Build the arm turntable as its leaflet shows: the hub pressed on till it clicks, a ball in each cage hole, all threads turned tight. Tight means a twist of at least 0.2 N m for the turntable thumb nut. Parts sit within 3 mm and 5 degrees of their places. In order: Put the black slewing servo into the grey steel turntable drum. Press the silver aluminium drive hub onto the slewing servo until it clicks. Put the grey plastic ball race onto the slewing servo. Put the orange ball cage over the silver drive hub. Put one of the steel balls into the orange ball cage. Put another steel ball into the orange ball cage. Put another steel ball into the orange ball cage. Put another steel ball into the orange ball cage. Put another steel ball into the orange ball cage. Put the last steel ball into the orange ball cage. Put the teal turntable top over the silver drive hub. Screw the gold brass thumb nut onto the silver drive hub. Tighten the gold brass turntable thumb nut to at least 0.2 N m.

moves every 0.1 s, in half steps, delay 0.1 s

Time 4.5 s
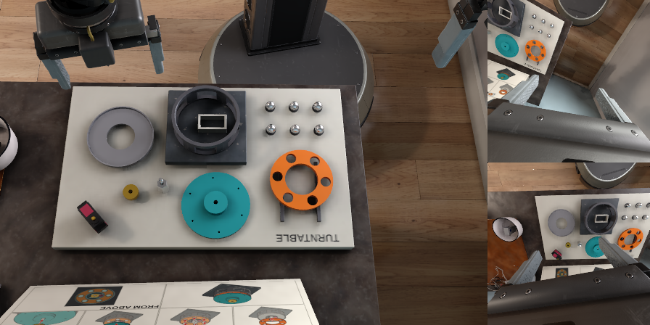C570 R459647335500600500597500522110e413563371 L570620329500600500597500522110e601528389

hold
R496506490500496500500 L510500498500498500500
R491516475500488500500 L524500495500494500500
R483530454500480500500 L544500489500490500500
R476542433500472500460 L565500484500486500500
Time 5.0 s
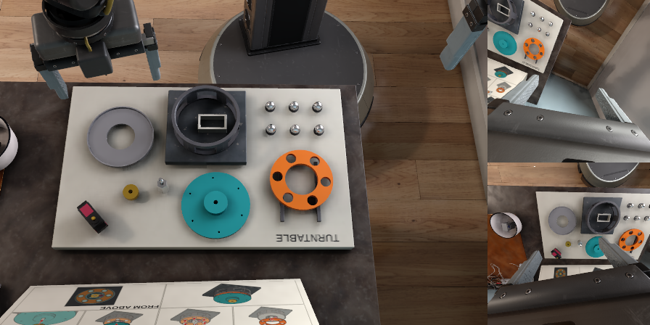C570 R458649332500600500596500528110e413563370 L573620329500600500597500525110e602528388

R470550419500466500460 L577500483500484500500
R465554415499462501460e525532460 L576502484500484500500
R465556415499462501460e526538458 L561500489500486500500
R466558417497464500470e529544458 L542500493500490500500
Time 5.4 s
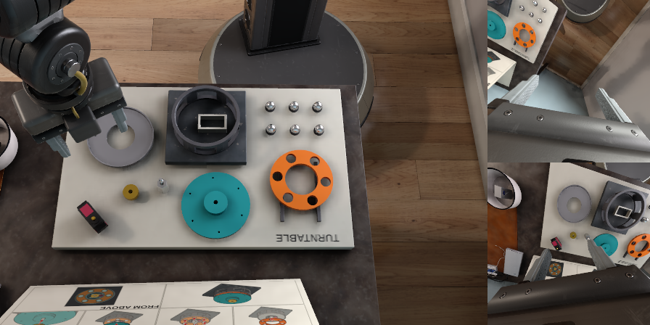C570 R451661313500600501585500553066e419570360 L590620325500600500593500537110e612528388

R472558431497470500500e527546463 L524500498
R479558450497478500500e519548471 L510500498500498500500
R488560466499484501500e514552477
R492564479499490501500e508554483
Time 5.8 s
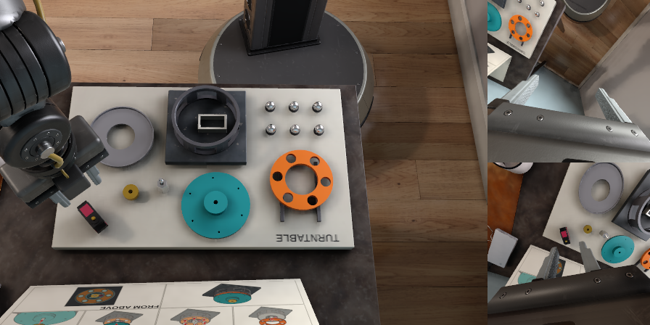C570 R446673302500600500574500567040e424580353 L593620325500600500592500539110e613529388

R497560489
R498548496499498499500
R499530499
R500512500
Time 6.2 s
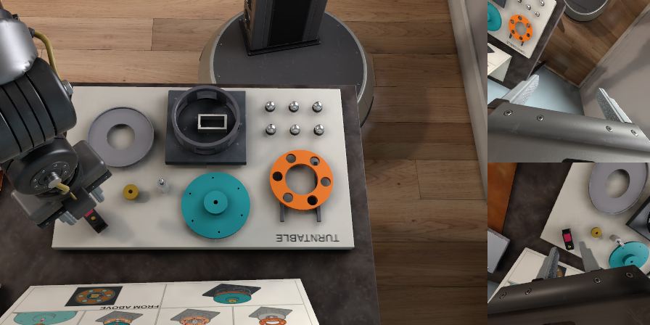C570 R445684300500600500572500569040e425587351 L593620325500600500592500539110e613528388

hold
L501498501
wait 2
R500500500
R500512500500502500500
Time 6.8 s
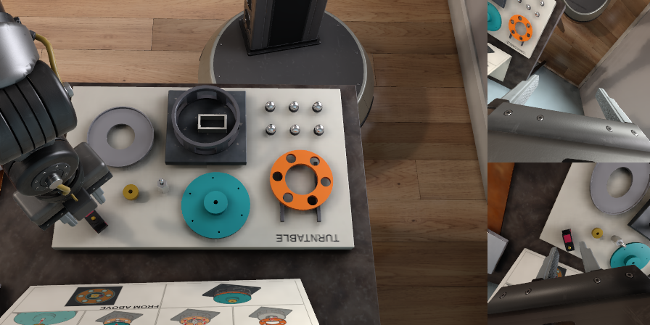C570 R445684300500600500572500569040e425588351 L593620325500600500592500539110e613528388

R500528500500504500500
R499538499
R499542499
R500538500
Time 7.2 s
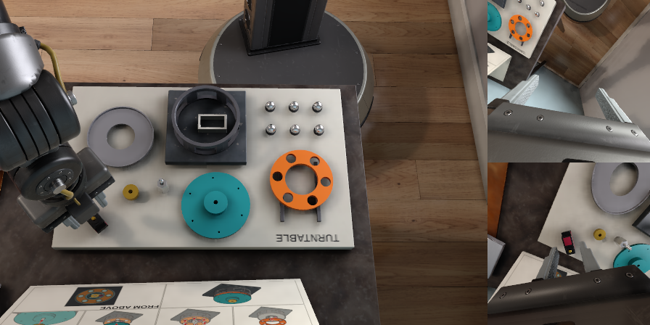C570 R445690300500600500574500568040e426592350 L593620325500600500592500539110e613528388

R501530501
R501516501
R500504500500500500460
hold
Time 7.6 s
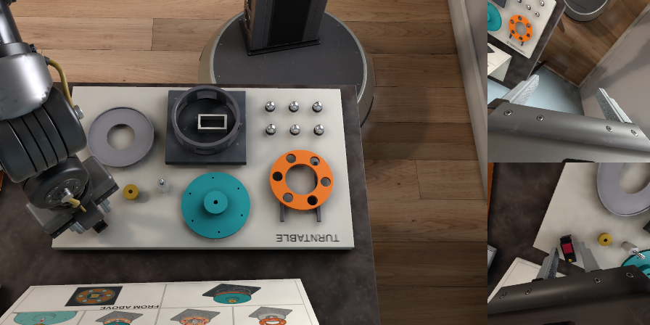C570 R445695300500600500574500568040e427594350 L593620325500600500592500539110e613528388

hold
hold
hold
hold
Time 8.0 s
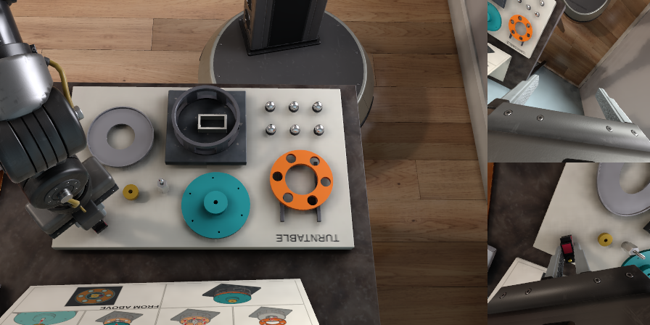C570 R445695300500600500574500568019e427594350 L593620325500600500592500539110e613528388

R500496500
R501478501
R503458503500494500500
R512442508500474500500
R520436519500452500500
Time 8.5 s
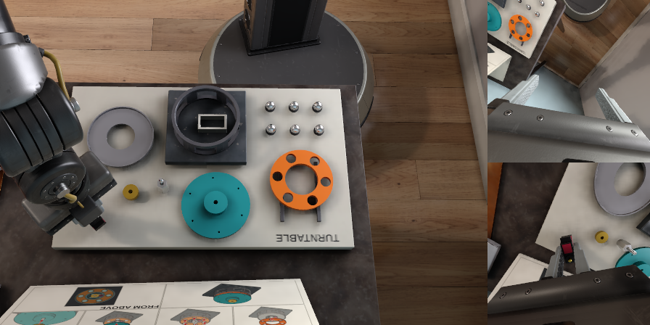C570 R446688300500600500568500573019e425590351 L593620325500600500592500539110e613528388

R526452525500436500500
R529474528500428500500
R529490528501426501500
R529494528501426501500
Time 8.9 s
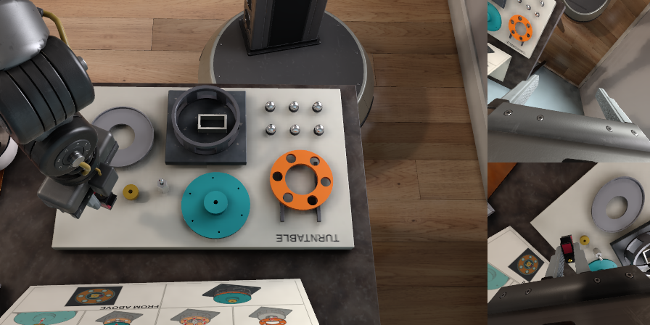C570 R452681306500600500525500597019e423585353 L593620325500600500592500539110e613528388

R530494526500424500500 L500500500
R532492528501424499500
R530494529501426499500
R530494529500426500500e499500501
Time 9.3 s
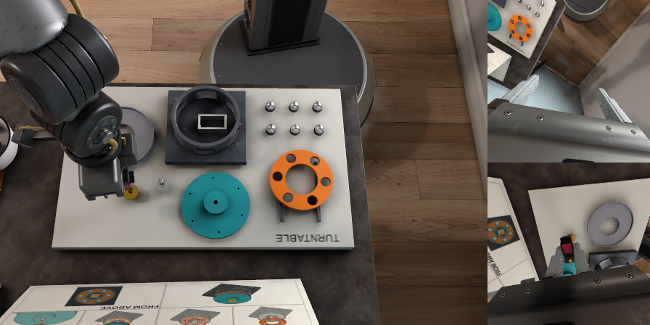C570 R457680311500600500477500597019e423583353 L593620325500600500592500539110e613528388

R529494528500426500500e499502501
R532494528500424500500
R532494528500424500500
R530494529500424500500
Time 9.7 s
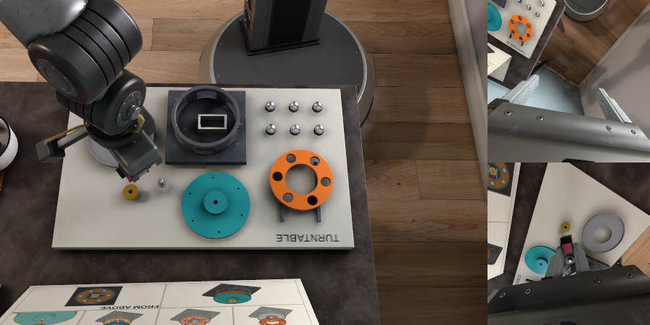C570 R465679317500600499425500566019e423583353 L593620325500600500592500539110e613529388

R529494528501426499500
R529494528501424499500
R529494528500426500500e517484491
R530494529500426500500
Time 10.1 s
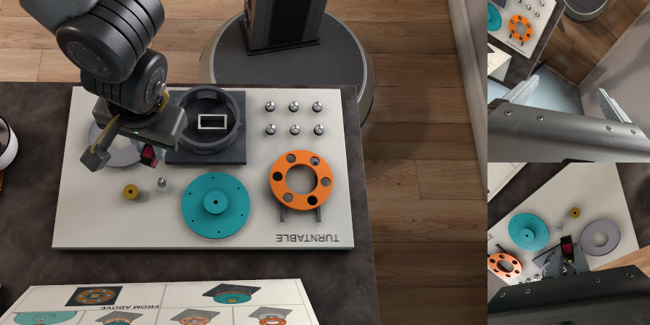C570 R470678323500600500401500517019e425581352 L593620325500600500592500539110e613528388

R532492528500424500500
R530494529500424500500
R530494529500424500500
R530494529500424500500
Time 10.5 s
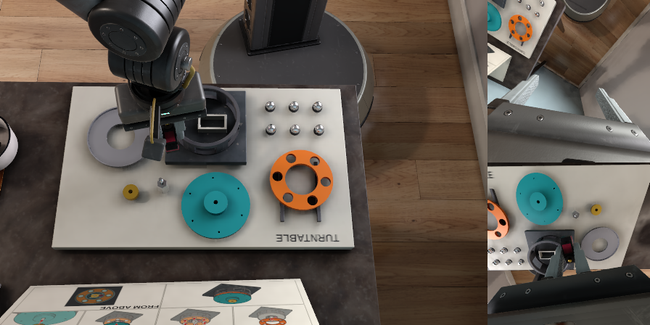C570 R477677329500600500407500463019e428579351 L593620325500600500592500539110e613528388

R530494526500424500500e511502491
R532494528501424499500e518506490
R530494529503426500500
R529494528500426500500
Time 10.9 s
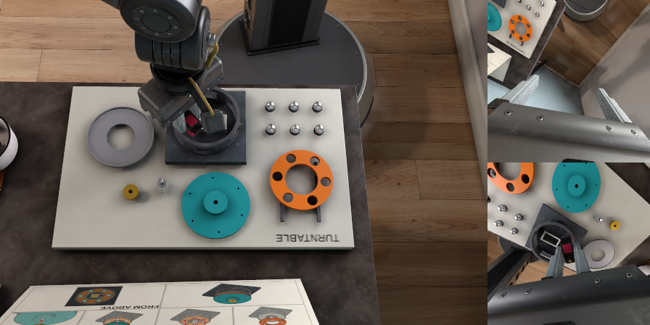C570 R483676335500600500440500420019e431579348 L593620325500600500592500539110e613528388

R530496526500426500500
R529506528500426500500
R526526525500436500500
R520546519500450500500
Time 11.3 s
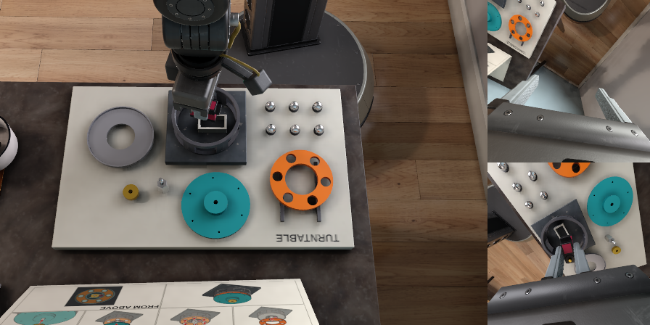C570 R489677340500600500488500401019e436580345 L593620325500600500592500539110e613528388

R512552511500470500500
R504544504501488499500e511526491
R500524503
R500506500500500500500
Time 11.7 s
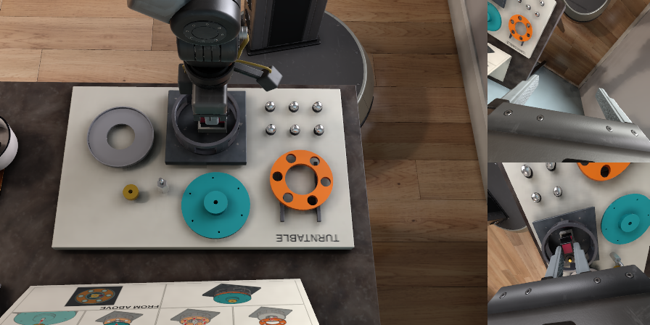C570 R491686342500600500501500400019e439585343 L593620325500600500592500539110e613528388

hold
hold
hold
R500506503
R500512503
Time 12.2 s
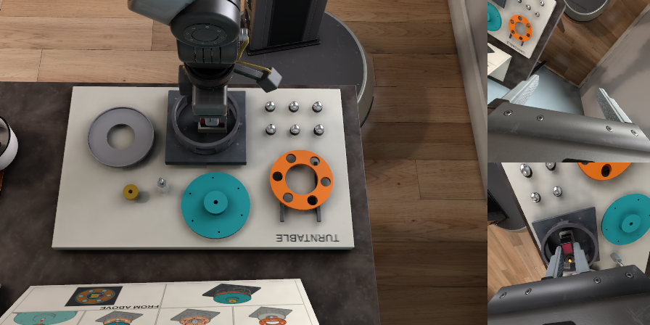C570 R491686341500600500501500400019e439585343 L593620325500600500592500539110e613528388

R500514503
R500512500
R500508500
hold
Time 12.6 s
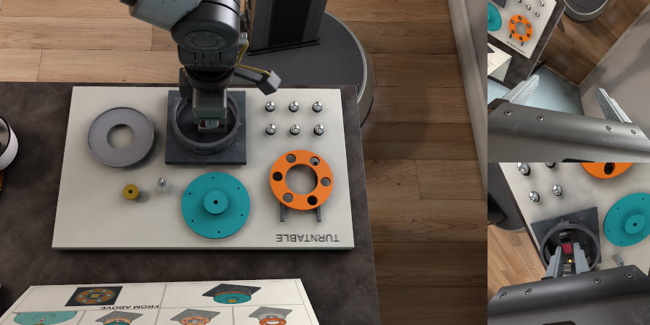C570 R491689342500600500501500400019e439587342 L593620325500600500592500539110e613529388

hold
hold
R501504501
R500508500
R500512500
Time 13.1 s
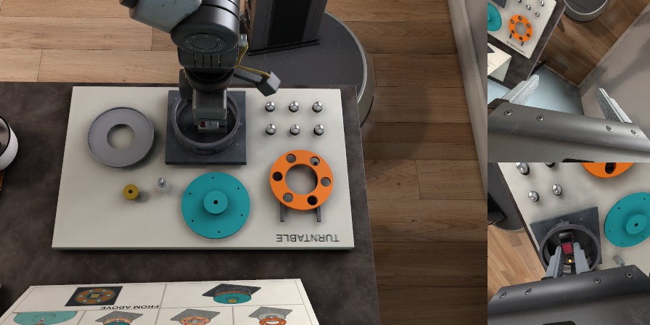C570 R491690342500600500501500400019e440588342 L593620325500600500592500539110e613529388

R500510500
hold
R500502500500500500511
hold
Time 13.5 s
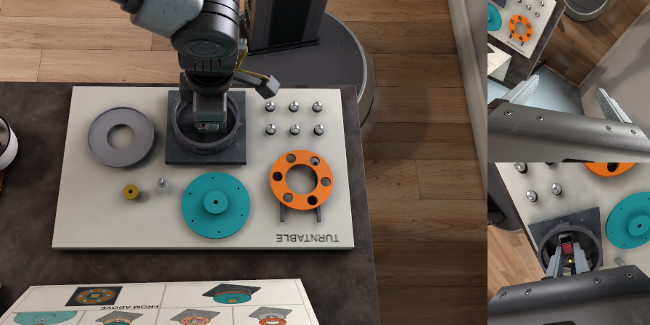C570 R491691342500600500501500400019e440589342 L593620325500600500592500539110e613528388

hold
hold
R501496501
R501484501
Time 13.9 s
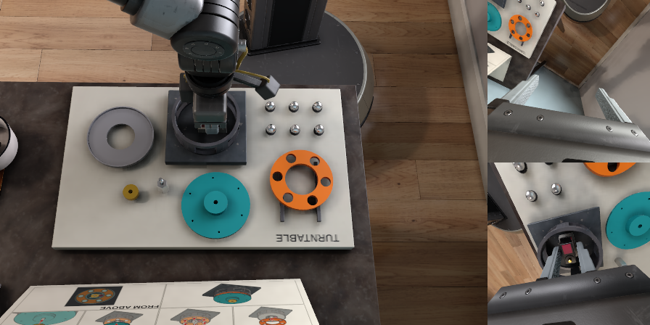C570 R491692342500600500501500400030e440589342 L593620325500600500592500539110e613529388

R499468499
R491452489500504500500
R482446475500510500506
R468468450500520500500
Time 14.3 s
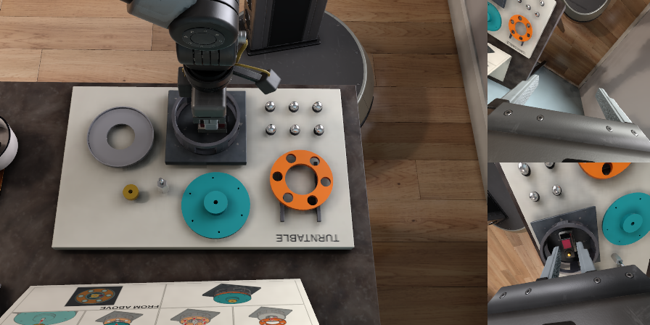C570 R490686341500600500501500400030e438585343 L593620325500600500592500539110e613529388

R453494430500528500500
R446510421500530500500e475502515
R444512419499530501500
R450510425499528501500
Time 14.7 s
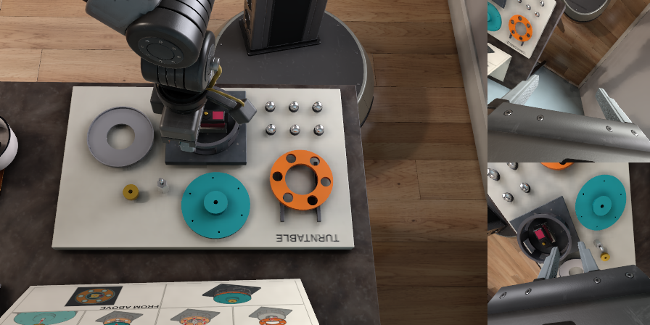C570 R480683326500600500480500402036e432583347 L593620325500600500592500539110e613529388

R458508437499526501500
R469512457499518499500
R482516475499510499500
R493514490
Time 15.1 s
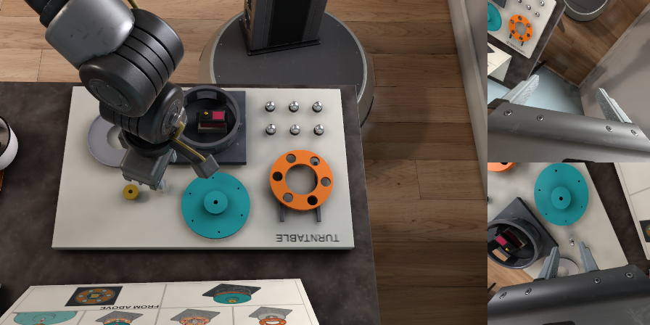C570 R472685315500600500465500406036e431586348 L593620325500600500592500539110e613529388

hold
R501500501499500501500
hold
hold
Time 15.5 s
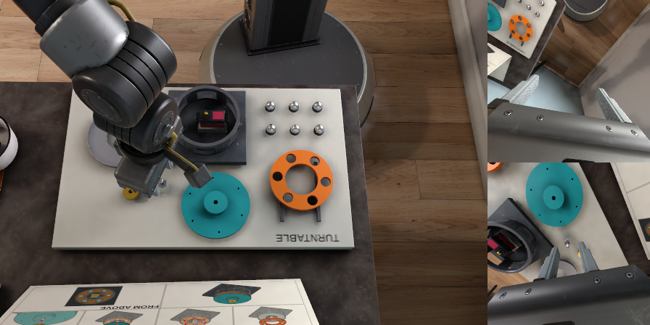C570 R472687314500600500464500407036e431586347 L593620325500600500592500539110e613529388

R500512500500504500500
R500528503500508500500
R500540503
R500542500
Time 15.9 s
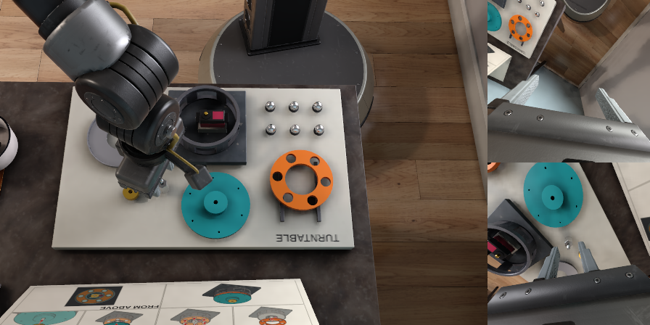C570 R472689314500600500462500408036e431588347 L593620325500600500592500539110e613529388

R500538500
R500530500
R501516501
hold
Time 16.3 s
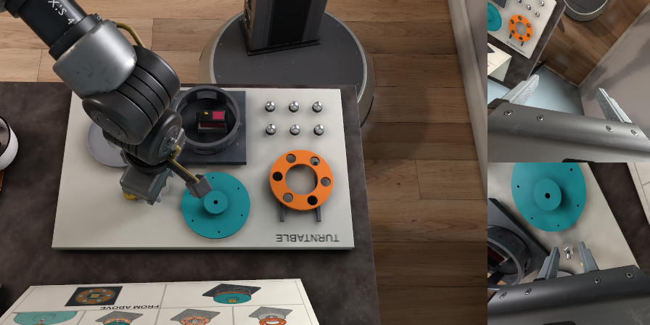C570 R471697314500600500461500408036e433593346 L593620325500600500592500539110e613529388

hold
hold
R500500500500500500464
hold
hold
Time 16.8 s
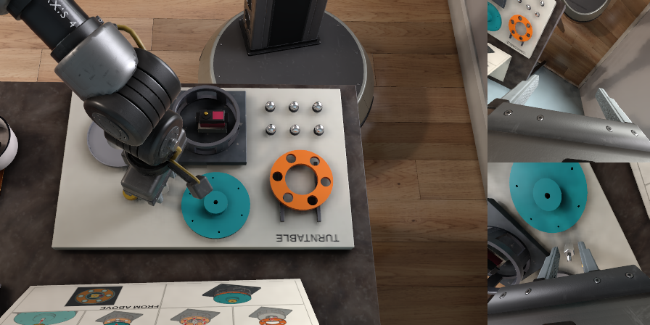C570 R472698314500600500461500408034e433593346 L593620325500600500592500539110e613529388

hold
hold
hold
R500490500
R500476500
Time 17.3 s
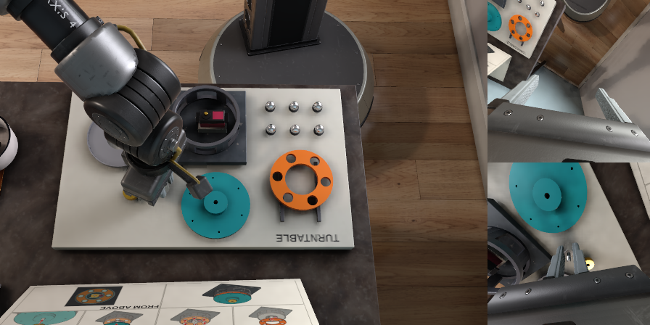C570 R472698314500600500461500408016e433593346 L593620325500600500592500539110e613529388

R503454506
R510434515500502500500
R521430533500504500500
R531442554501506501500
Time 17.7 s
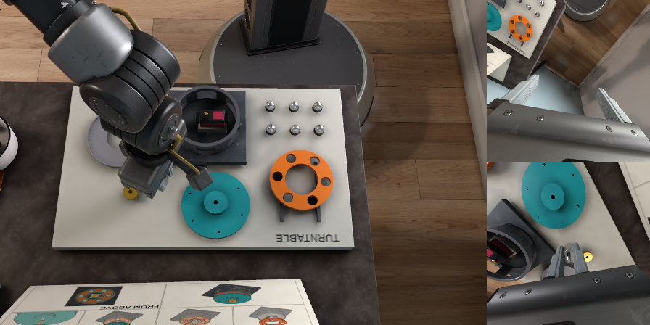C570 R473687316500600499460499408016e430586348 L593620325500600500592500539110e613529388

R543458571501508501500
R549476579501510501500
R550490581501508499500
R546496577501508499500
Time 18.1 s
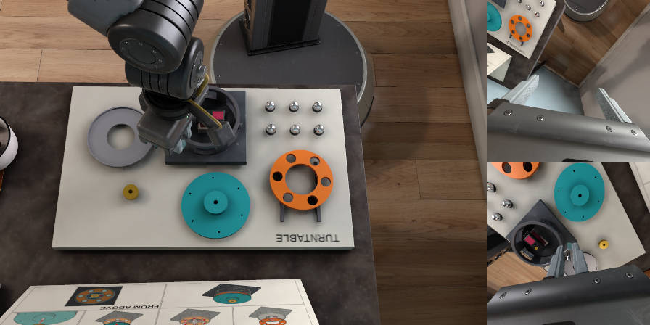C570 R480680329499600499455499410016e430584348 L593620325500600500592500539110e613529388

R535502559501506499500
R522510538503504500500
R512514520
R504508507500502500500
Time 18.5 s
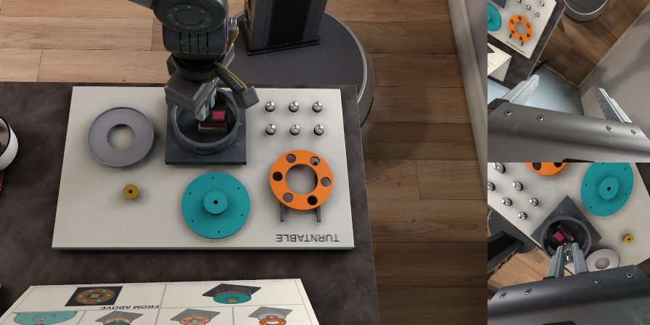C570 R488681341500600500452500413016e434585345 L593620325500600500592500539110e613529388

hold
hold
R500504500
R500512500
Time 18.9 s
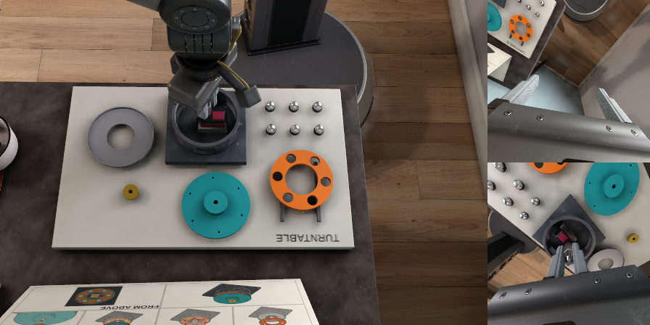C570 R488681342500600500451500413016e434585345 L593620325500600500592500539110e613529388

R499516499
R499514499
hold
hold
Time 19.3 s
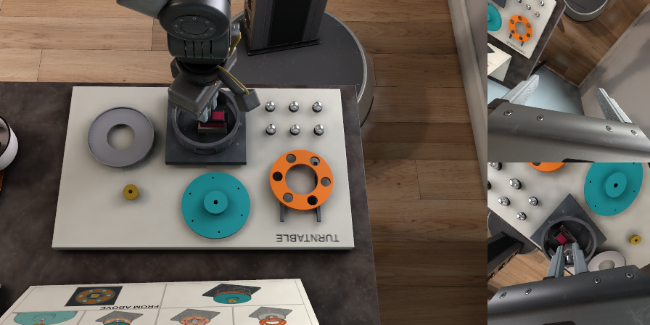C570 R488684342500600500451500413016e435587345 L593620325500600500592500539110e613529388

R501504501
hold
hold
R500508500
R500512500
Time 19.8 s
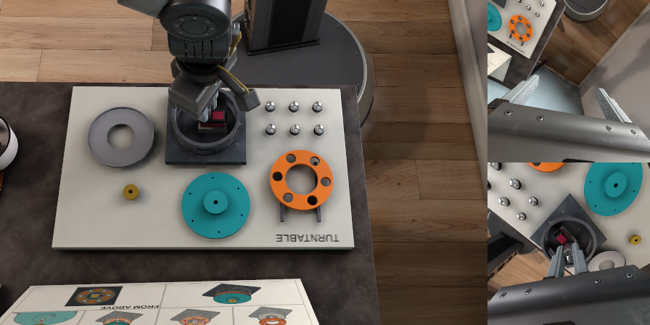C570 R488684342500600500451499413016e435587345 L593620325500600500592500539110e613529388

R501516501
R500520500
R500520500
hold
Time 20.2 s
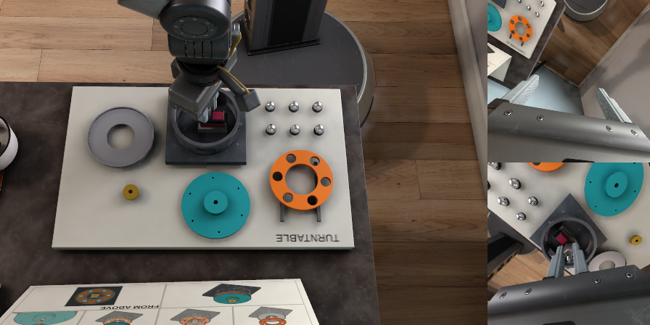C570 R488685342500600499451499413016e435588345 L593619325500600500592500539110e613529388

hold
hold
R500508500e506496497
R500502500e504496498
R500496500e500494500
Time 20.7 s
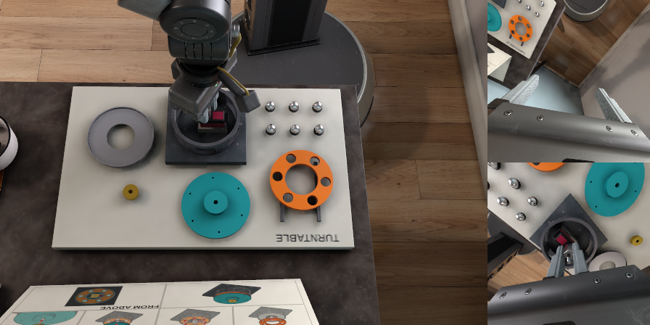C570 R488685342500600500451500413016e435587345 L593619325500600500592500539110e613528388

R500492500
hold
hold
hold
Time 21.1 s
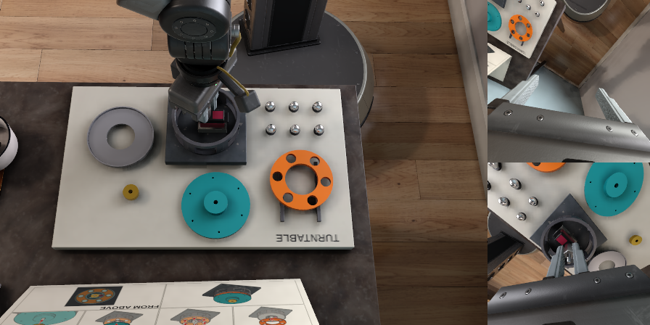C570 R488684342500600500451500413016e435586345 L593620325500600500592500539110e613528388

R500498500
hold
hold
R501504501
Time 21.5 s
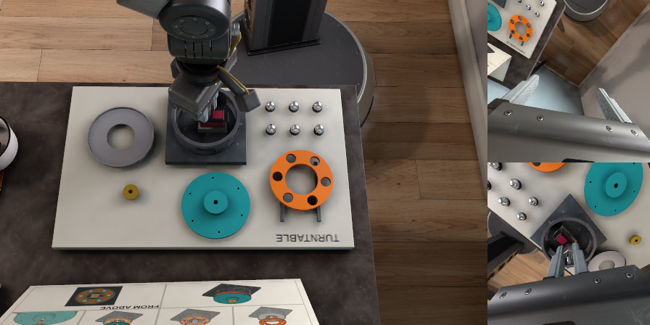C570 R488684342500600500451500413016e435586345 L593620325500600500592500539110e613528388

R500508500500500500511
R500506500
hold
hold
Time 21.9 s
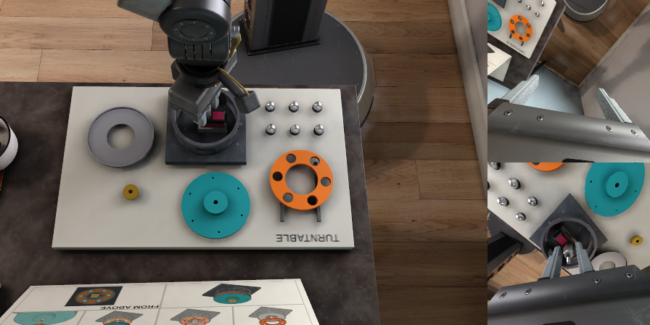C570 R488685342500600500451500413027e435587345 L593620325500600500592500539110e613528388

R499496501
R500478500
R497456500
R484436496
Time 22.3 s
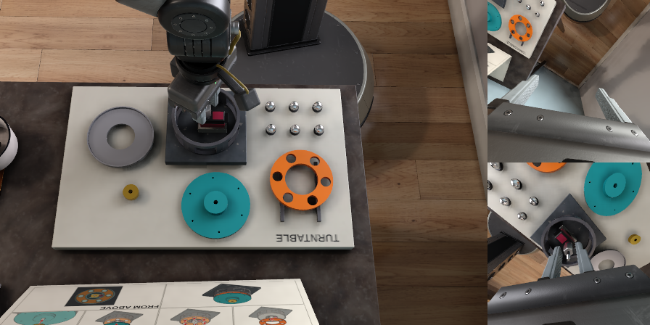C570 R488680342500600500451500413027e434584346 L593620325500600500592500539110e613528388

R466430489500500500525
R434464479
R410512470e430512550
R397542466e433528550
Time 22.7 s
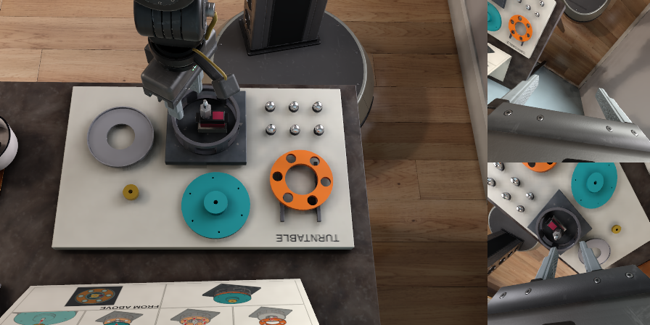C570 R476673338500600500451500413052e423581354 L593620325500600500592500539110e613528388

R396546464e439530550
R397544466e447530547
R406544468e461530538
R423548474e472524526
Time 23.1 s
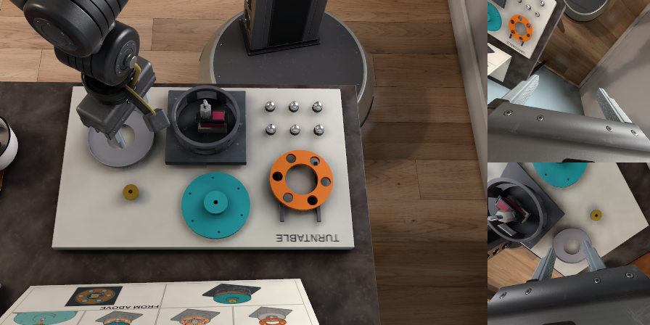C570 R455683330500600500451500413052e412587363 L593620325500600500592500539110e613529388

R444552480e483530515
R470550491e492534506
R487544496e501530499
R499524499
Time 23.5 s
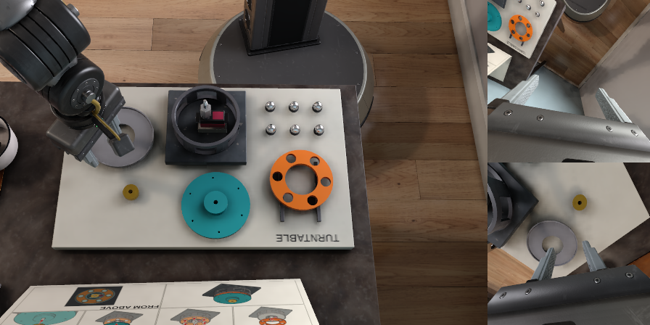C570 R447693328500600500451500413052e410593365 L593620325500600500592500539110e613528388

hold
hold
hold
R500500500
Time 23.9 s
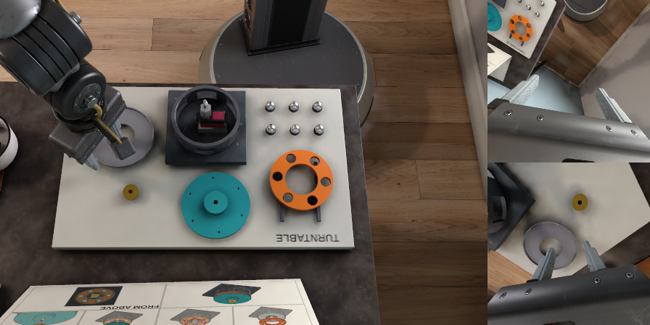C570 R447694328500600500451500413052e410594365 L593620325500600500592500539110e613528388

R500506500
R500516500
R501522499
R501522499
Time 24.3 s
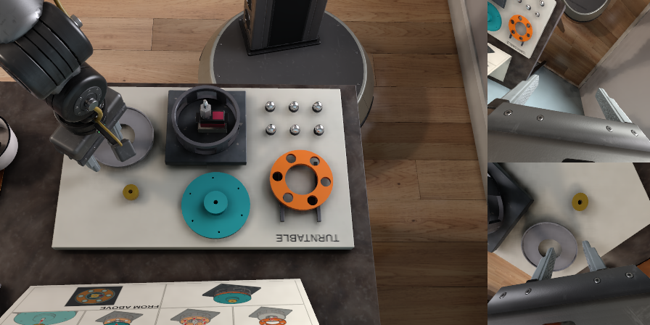C570 R447697328500600500451500413052e411595364 L593620325500600500592500539110e613529388

R500516500
hold
hold
R501500501500498500460
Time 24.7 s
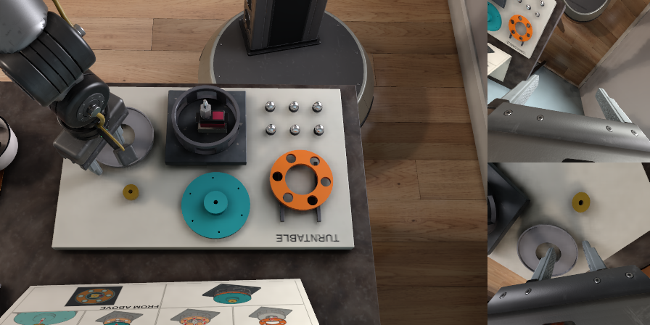C570 R447699328500600500451500413052e411596364 L593620325500600500592500539110e613528388

R500500500500498500460
R500500500500500500460
R500500500500502500460
hold
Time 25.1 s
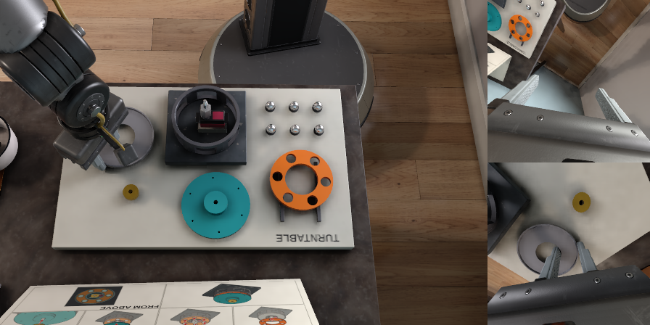C570 R447699328500600500451500413033e411596364 L593620325500600500592500539110e613529388

hold
R501496501
R501478501
R503456500
R514428502
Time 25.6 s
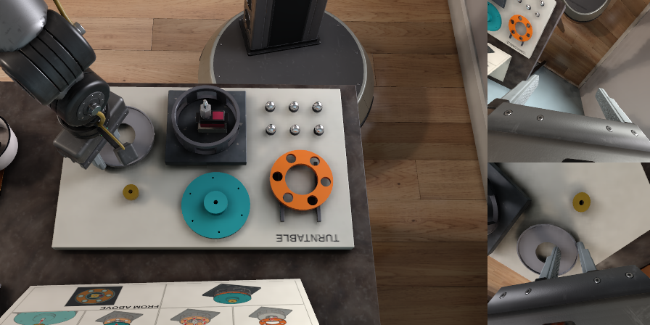C570 R447696328500600500451500413033e410594365 L593620325500600500592500539110e613529388

R530410506
R553404509
R572410511
R587424514e542446462
